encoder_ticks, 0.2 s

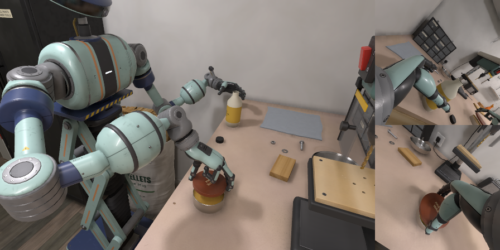R joints 74 42 -79 116 -136 80 -113, 551 -119 72, 2 -1 -100, 99 12 2, 95, tips 16 -7 125, 24 102 125, 6 102 126, -10 43 56. L joints 6 21 51 99 92 -84 25, 461 450 126, 34 -93 -11, -94 -34 -1, 96, tips 15 12 123, 21 -106 124, 4 -106 125, -13 -107 122. Torso joints 481. Camera 694 -588 529, -36 79 -49, 91 42 0
2895,2523,1150,3371,502,2964,765,95,16,-7,125,24,102,125,6,102,126,-10,43,56,2119,2291,2625,3174,3093,1087,2338,96,15,12,123,21,-106,124,4,-106,125,-13,-107,122,481

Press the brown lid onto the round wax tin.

2887,2532,1145,3365,488,2958,766,80,16,10,128,23,88,128,6,98,126,-10,43,56,2119,2291,2625,3174,3093,1087,2338,96,15,12,123,21,-106,124,4,-106,125,-13,-107,122,481
